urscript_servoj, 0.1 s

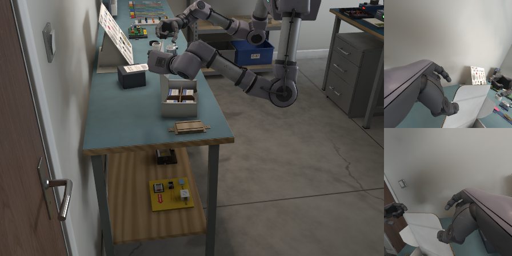R joints -2 19 123 69 -55 17, 477 -141 252, 7 88 -48, 96 8 28, 34, tips 15 13 124, 24 80 125, 5 44 75, -11 40 66, -27 38 60. L joints -2 19 123 70 -56 16, 477 138 252, 6 -88 -48, -95 9 -29, 35, tips 15 -12 124, 24 -80 126, 5 -44 75, -11 -40 66, -27 -38 60. Torso joints 523. Base. Camera 348 1519 771, 1 -86 -51, -100 -1 0
servoj([-0.0411, 0.3366, 2.1491, 1.2111, -0.9600, 0.2978]) # right
rq_move(164) # right
set_thumb([0.015, 0.013, 0.124]) # right
set_index([0.024, 0.080, 0.125]) # right
set_middle([0.005, 0.044, 0.075]) # right
set_ring([-0.011, 0.040, 0.066]) # right
set_little([-0.027, 0.038, 0.060]) # right
servoj([-0.0321, 0.3316, 2.1409, 1.2231, -0.9714, 0.2816]) # left
rq_move(163) # left
set_thumb([0.015, -0.012, 0.124]) # left
set_index([0.024, -0.080, 0.126]) # left
set_middle([0.005, -0.044, 0.075]) # left
set_ring([-0.011, -0.040, 0.066]) # left
set_little([-0.027, -0.038, 0.060]) # left
set_torso([0.523])
set_base([0.000, 0.000, 0.0000])

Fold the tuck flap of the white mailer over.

servoj([-0.0013, 0.2909, 2.1695, 1.0880, -1.0573, 0.5336]) # right
set_index([0.024, 0.081, 0.125]) # right
set_middle([0.005, 0.044, 0.074]) # right
set_ring([-0.012, 0.040, 0.066]) # right
set_little([-0.027, 0.038, 0.059]) # right
servoj([0.0071, 0.2885, 2.1634, 1.0981, -1.0671, 0.5247]) # left
rq_move(162) # left
set_index([0.023, -0.081, 0.126]) # left
set_middle([0.005, -0.043, 0.074]) # left
set_little([-0.027, -0.038, 0.059]) # left
set_base([0.000, 0.000, 0.0002])
